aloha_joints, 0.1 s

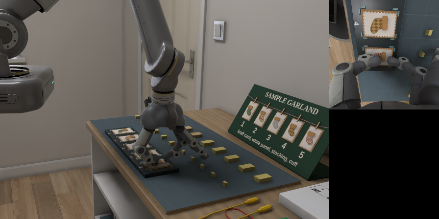R joints -21 43 -40 126 50 43 -94, 470 -78 32, 1 11 -99, 96 27 4, 13, tips 0 -19 158, 30 119 162, 0 17 161, -30 119 162. Torso joints 819. Base. Camera 334 -977 427, 15 95 -26, 99 -15 2
[-0.366, 0.744, -0.703, 2.194, 0.872, 0.756, -1.635, 0.08, 0.000, -0.019, 0.158, 0.030, 0.119, 0.162, 0.000, 0.017, 0.161, -0.030, 0.119, 0.162, 0.819, 0.000, 0.000, 0.000]

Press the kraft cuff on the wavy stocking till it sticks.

[-0.367, 0.728, -0.707, 2.193, 0.861, 0.764, -1.631, 0.09, 0.000, -0.020, 0.158, 0.030, 0.121, 0.160, 0.000, 0.017, 0.160, -0.030, 0.121, 0.160, 0.819, 0.000, 0.000, 0.000]
